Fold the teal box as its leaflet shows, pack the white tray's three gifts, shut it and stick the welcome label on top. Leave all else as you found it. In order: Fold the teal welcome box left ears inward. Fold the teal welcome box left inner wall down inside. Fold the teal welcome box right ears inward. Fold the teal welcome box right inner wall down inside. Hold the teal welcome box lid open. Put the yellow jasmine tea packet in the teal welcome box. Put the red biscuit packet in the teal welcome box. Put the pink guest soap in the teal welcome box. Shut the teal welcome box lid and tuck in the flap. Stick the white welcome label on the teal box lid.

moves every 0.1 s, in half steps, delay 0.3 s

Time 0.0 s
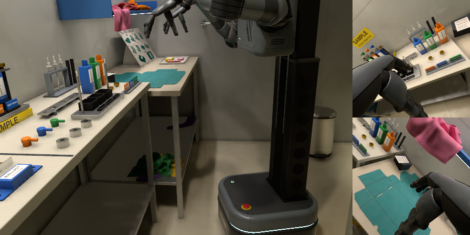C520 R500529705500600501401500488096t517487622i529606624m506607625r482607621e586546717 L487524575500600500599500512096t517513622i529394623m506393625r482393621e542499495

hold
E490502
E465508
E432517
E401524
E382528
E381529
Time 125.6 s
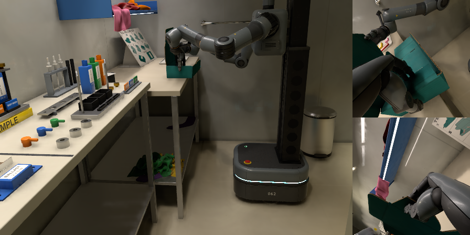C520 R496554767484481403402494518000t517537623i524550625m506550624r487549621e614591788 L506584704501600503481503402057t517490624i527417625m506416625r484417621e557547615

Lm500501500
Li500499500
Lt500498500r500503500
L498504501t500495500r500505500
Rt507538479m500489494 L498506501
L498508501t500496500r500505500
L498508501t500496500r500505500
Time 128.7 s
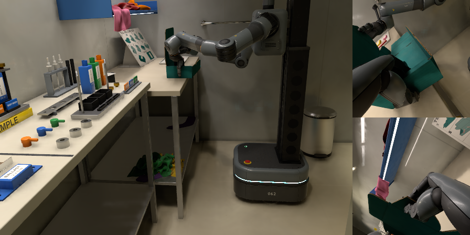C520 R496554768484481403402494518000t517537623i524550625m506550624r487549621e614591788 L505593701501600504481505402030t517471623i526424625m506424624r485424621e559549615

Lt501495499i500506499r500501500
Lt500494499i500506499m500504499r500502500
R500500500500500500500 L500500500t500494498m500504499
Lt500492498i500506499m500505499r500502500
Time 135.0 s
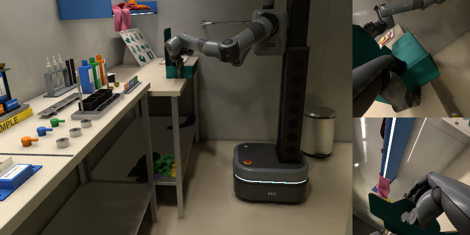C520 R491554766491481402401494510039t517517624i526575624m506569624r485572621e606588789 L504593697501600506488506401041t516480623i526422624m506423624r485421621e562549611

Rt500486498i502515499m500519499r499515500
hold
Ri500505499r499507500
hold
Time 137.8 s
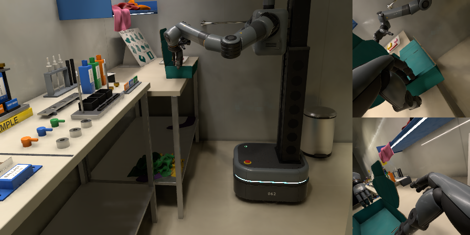C520 R498561796513551415408474471096t517487622i529605624m506607624r482607621e593565808 L504578692501599511488511401041t516482624i526425624m506425623r485424621e563545607

R507502515547484515500 Li500499501
R507504517547484515500 Lm500498503
R507504517547482517500 Lm500497503
R507504515547482517500
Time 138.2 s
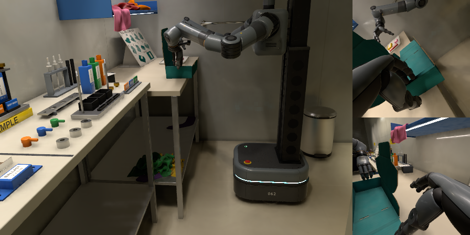C520 R500562801514579440416477450096t517487622i529605624m506607624r482607621e591559812 L504578692500599512488512401041t516482624i526425624m506425624r485424621e563545607

R507506515545482515500
R507512515545482515500 Li500498501
R503526516543480512500 L499532498493500498500m500497503
R497548516539476503500
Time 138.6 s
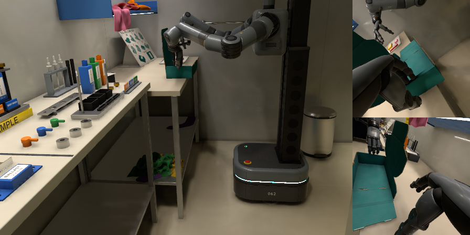C520 R503563806508596473426488433096t517487622i529605624m506607624r482607621e593556815 L504578692500599512488512401041t516482624i526425625m506425624r485424621e563545607

R492560513530476495500
R490560509520480492500
R491544505510486493500 Li500498500m500496503
R492520502
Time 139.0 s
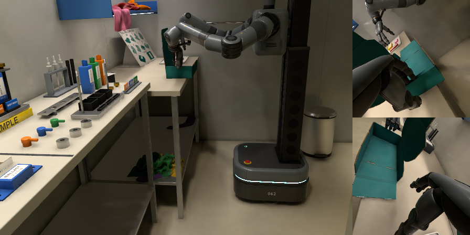C520 R504570811505600504439506421096t517487622i529605624m506607624r482607621e595555817 L504578692500599512488512401041t516482624i526425625m506425624r485424621e563545607

hold
R496504499500500500500
hold
Rt505503501i500503499m500501500 Li500498500
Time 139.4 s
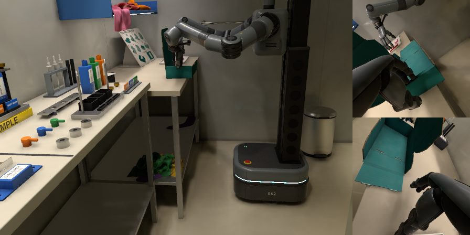C520 R503577812508599512446514417096t517487622i529605624m506607624r482607621e593554816 L504578692500599512488512401041t516482624i526424625m506425624r485424621e563545607

Rt532521502i501512495m500508499r500503499
Rt556552491i503526484m500524493r499512495
Rt554579471i504532477m500534486r497526486
Rt520589455i503524481m500534481r497530480 Li500498500m500495504
Rt487570460m500519487r498519487
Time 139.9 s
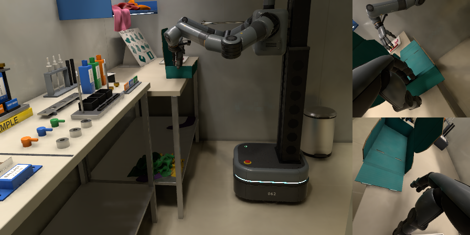C520 R503577812507599512446514417096t526492623i529609622m506609624r482608621e593554816 L504578692500599512488512401041t516482624i526424625m506424624r485424621e563545607

Ri501504495m500509492r499510491
Ri500503496m500505495r499506494
Rt491505498 Li500499500
R496504499i500502497 L499524498
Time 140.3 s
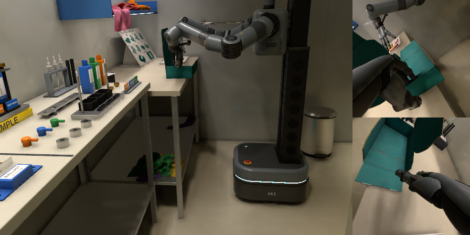C520 R503577812507599512446514417040t576587582i533639601m506648607r479638603e593554816 L504578692500599512488512401041t516482624i526424625m506425624r485424621e563545607

R494508495t499501499 L499510498m500494504e494490502
R493514490t500501500 L499492504492496496500i500501500
R493518485 L503476516493488498500
R497518482 L506468534491476499500m500498500
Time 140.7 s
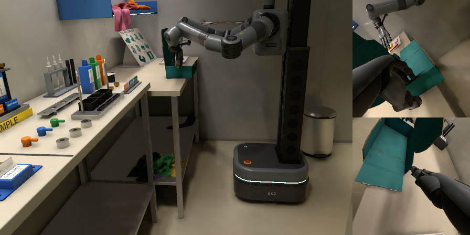C520 R503577812507599512446514417028t558603574i533642597m506653602r478644598e593554816 L504578692500599512488512401042t516482624i526423625m506424625r485424621e563545607

R498518482500498500500t496502500i500500501 L508476554489464499500m500503498
R498518482t493503500 L510492566489456497500m500505497
R497520482t494502500i500500501 L509500568489452497500
R496522480t497501500i500501499 L508506567491452499500
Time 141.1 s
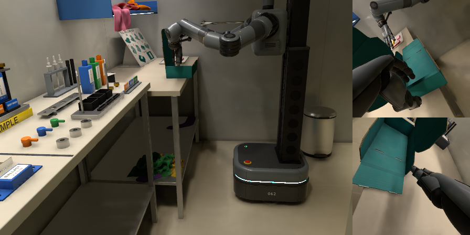C520 R502580809508599512446514417029t560602574i533642596m506653602r478644597e593556815 L504573695501600507497507400044t516482624i526424625m506419628r485424621e562542607

R495522478500498500500t501499500 L509516562491456499500
R496520480t503499500i500499500 L508538546493466498500
R497518482 L504564526496480499500
R496520480 L501580510498492501500
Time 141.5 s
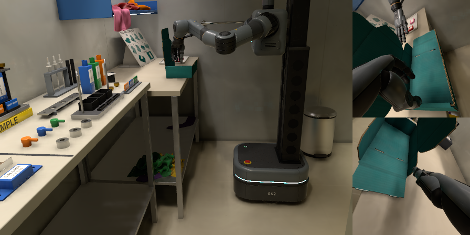C520 R501585805508599512447514416027t554605574i533643596m506653602r478644597e593558814 L506573709502600499532498405042t516482624i526424625m506424625r485424621e557541612

R495518478500498500500i500501499 L501578502
R503516476504496499500 L500564500
R513514473508492498500 L500548500
R524508469511486495500 L502534499
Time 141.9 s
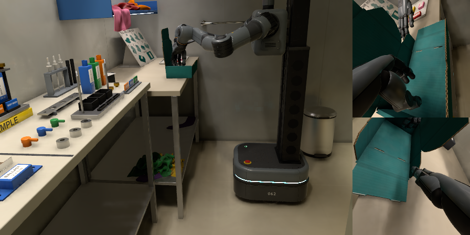C520 R500589801508599512448514416027t558604574i533642597m506653602r478644597e593560812 L507585716503600495547494412042t516482624i526424625m506424625r485424621e556546617

R535498466514478491500 L501524497
R541494462517472493500i500499501 L501526496
R539496458513470494500t499500500 Li500497501m500498500
R532496454507476496500 Lm500497501
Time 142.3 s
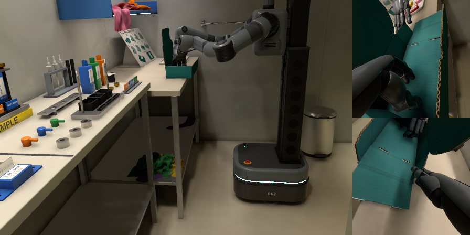C520 R503592795509598518453520414028t558603574i533643596m506653602r478644597e593562811 L507594716502600496547496412040t516482624i526426624m506425624r485424621e558551618

R524496449501484497500i500501499 Li500496501
R518498444499496498500 Lm500497501
R511500442497508499500m500502498 Li500495502m500496501
R507500443494518500500
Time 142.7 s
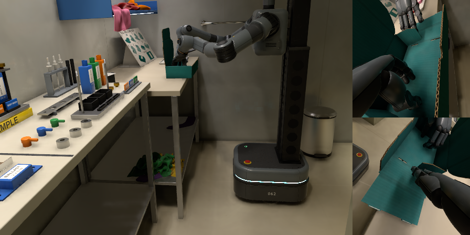C520 R511590787508595529471530409027t557603574i533642597m506652603r478644597e594562812 L507594717501600498547497412039t516482624i526427624m506426624r485424621e558551617

R503500449490530503500 Lt501500500i501494502m500496501
R499502463490532503500r500503497 L501526496
R497504476490528503500r500503496 Li501493501
R496504489494518502500
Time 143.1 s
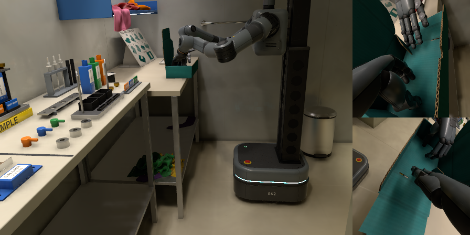C520 R515590774509596527468528410028t558603574i533643596m506653601r478642599e595566810 L507594717501600498547498412040t516482624i526427624m506424624r485424621e558551617

Li501492501
R496504501
Rr500503496 Li501491501m500499501
Rr500503495
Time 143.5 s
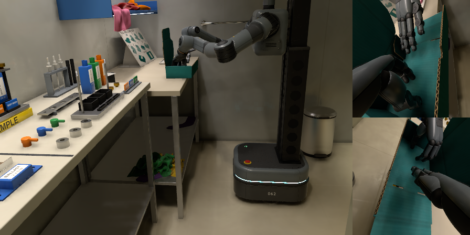C520 R516590767511598519450522416028t558603574i533643596m506653601r478644598e598570808 L507594716501600498547498412041t517482624i526427625m506423625r485424621e558551617

Lt499500500
Rr500503495 Li501490501m500500501
R492504502r500503494
R492506502r500503494
Rr500503494 Li501489501
Rr500503493
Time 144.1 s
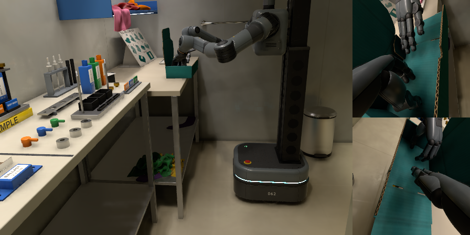C520 R516590767511598519449522417028t558603574i533643596m506653601r478643599e598570808 L507594716501600498547498412041t517482624i526426625m506423625r485424621e558551617

Rr500504493 Li501488501
Rr499505490 Lm500501501
R496502508501496497500r500501495
R497500518505486496500r500502495 Li501487501m500501500
